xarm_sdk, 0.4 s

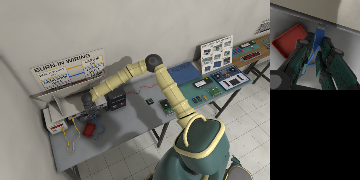R 793 -90 134, 6 -3 -100, -50 -86 -1, 15. Base. Camera 175 324 1325, 32 -53 -79, -83 -55 3
arm.set_servo_cartesian([793.1, -90.0, 134.1, -179.7, -3.8, -30.3])
arm.set_gripper_position(112)
base.move(0.0, 0.0, 0.0)

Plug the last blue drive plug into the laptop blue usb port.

arm.set_servo_cartesian([802.2, -95.0, 133.9, -179.7, -3.8, -30.3])
arm.set_gripper_position(0)
base.move(-0.1, 0.0, 0.0)
